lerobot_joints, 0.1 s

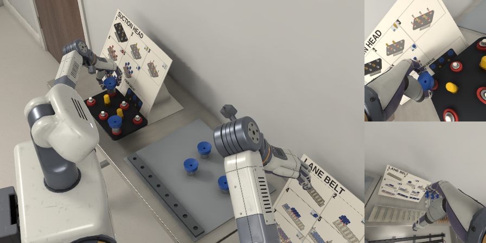R joints 100 34 -58 110 -106 112 -113, 500 -116 519, 0 0 -100, 100 0 0, 96, tips 15 -12 123, 21 106 124, 4 106 125, -13 107 122, -28 104 102. L joints -11 55 63 46 64 -73 -60, 251 829 104, 0 0 -100, -97 -23 0, 40, tips 14 -19 124, 24 -74 125, 6 -74 125, -10 -42 56, -22 -42 51. Torso joints 841. Base. Camera 122 -775 1445, 18 69 -70, 96 -28 -3
{"right_j1.pos": 100.4, "right_j2.pos": 33.6, "right_j3.pos": -57.8, "right_j4.pos": 109.7, "right_j5.pos": -106.4, "right_j6.pos": 112.1, "right_j7.pos": -113.5, "right_grip.pos": 100, "right_thumb_x.pos": 15.0, "right_thumb_y.pos": -12.0, "right_thumb_z.pos": 123.1, "right_index_x.pos": 21.1, "right_index_y.pos": 105.6, "right_index_z.pos": 124.2, "right_middle_x.pos": 4.0, "right_middle_y.pos": 106.3, "right_middle_z.pos": 125.3, "right_ring_x.pos": -12.5, "right_ring_y.pos": 106.7, "right_ring_z.pos": 121.6, "right_little_x.pos": -28.1, "right_little_y.pos": 104.4, "right_little_z.pos": 102.2, "left_j1.pos": -11.0, "left_j2.pos": 55.0, "left_j3.pos": 62.7, "left_j4.pos": 45.9, "left_j5.pos": 64.0, "left_j6.pos": -73.2, "left_j7.pos": -60.3, "left_grip.pos": 42, "left_thumb_x.pos": 14.5, "left_thumb_y.pos": -19.0, "left_thumb_z.pos": 124.2, "left_index_x.pos": 23.7, "left_index_y.pos": -74.5, "left_index_z.pos": 125.3, "left_middle_x.pos": 5.8, "left_middle_y.pos": -73.6, "left_middle_z.pos": 125.1, "left_ring_x.pos": -10.1, "left_ring_y.pos": -41.9, "left_ring_z.pos": 56.3, "left_little_x.pos": -22.0, "left_little_y.pos": -42.0, "left_little_z.pos": 50.9, "t1.pos": 841.0, "forward.pos": 0.0, "left.pos": 0.0, "turn_left.pos": 0.0}

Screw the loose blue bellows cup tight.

{"right_j1.pos": 100.4, "right_j2.pos": 33.7, "right_j3.pos": -57.7, "right_j4.pos": 109.8, "right_j5.pos": -106.3, "right_j6.pos": 112.1, "right_j7.pos": -113.4, "right_grip.pos": 100, "right_thumb_x.pos": 14.9, "right_thumb_y.pos": -12.0, "right_thumb_z.pos": 123.1, "right_index_x.pos": 21.1, "right_index_y.pos": 105.6, "right_index_z.pos": 124.3, "right_middle_x.pos": 3.9, "right_middle_y.pos": 106.3, "right_middle_z.pos": 125.3, "right_ring_x.pos": -12.6, "right_ring_y.pos": 106.7, "right_ring_z.pos": 121.6, "right_little_x.pos": -28.2, "right_little_y.pos": 104.3, "right_little_z.pos": 102.2, "left_j1.pos": -13.4, "left_j2.pos": 51.1, "left_j3.pos": 63.9, "left_j4.pos": 54.5, "left_j5.pos": 58.1, "left_j6.pos": -69.6, "left_j7.pos": -44.9, "left_grip.pos": 46, "left_thumb_x.pos": 14.9, "left_thumb_y.pos": -16.0, "left_thumb_z.pos": 124.2, "left_index_x.pos": 23.8, "left_index_y.pos": -78.5, "left_index_z.pos": 125.3, "left_middle_x.pos": 5.8, "left_middle_y.pos": -77.7, "left_middle_z.pos": 125.1, "left_ring_x.pos": -10.5, "left_ring_y.pos": -41.5, "left_ring_z.pos": 56.5, "left_little_x.pos": -21.9, "left_little_y.pos": -42.0, "left_little_z.pos": 52.2, "t1.pos": 840.9, "forward.pos": 0.1, "left.pos": -0.1, "turn_left.pos": 0.0}
